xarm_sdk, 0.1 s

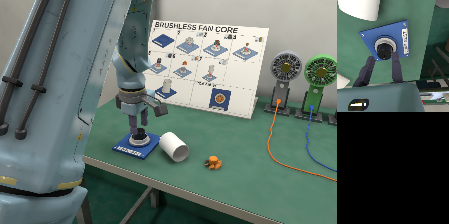R 526 152 58, 1 1 -100, -100 1 -1, 41. Camera 23 -191 421, 80 39 -46, 44 -90 0
arm.set_servo_cartesian([526.0, 151.8, 58.3, -179.7, 0.3, -90.4])
arm.set_gripper_position(487)

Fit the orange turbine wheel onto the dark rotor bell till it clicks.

arm.set_servo_cartesian([525.2, 135.3, 75.3, -179.8, 0.3, -90.4])
